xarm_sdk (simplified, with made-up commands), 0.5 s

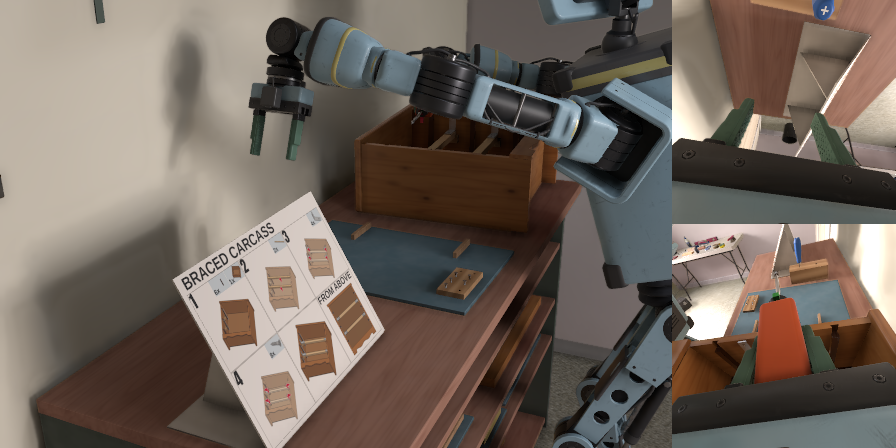R 560 -167 274, -15 91 -39, 99 16 0, 42. L 591 520 337, 1 36 -93, -100 4 1, 70. Base. Camera -197 1735 750, 44 -82 -36, -88 -47 -2
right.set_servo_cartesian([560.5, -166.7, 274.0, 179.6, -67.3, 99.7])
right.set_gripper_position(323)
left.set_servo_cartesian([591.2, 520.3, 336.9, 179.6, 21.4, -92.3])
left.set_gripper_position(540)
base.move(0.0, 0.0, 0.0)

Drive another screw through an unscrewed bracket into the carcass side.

right.set_servo_cartesian([560.4, -165.6, 274.7, 179.7, -67.3, 99.7])
right.set_gripper_position(247)
left.set_servo_cartesian([591.1, 521.5, 336.4, 179.7, 21.3, -92.3])
base.move(-14.5, -21.6, -6.7)
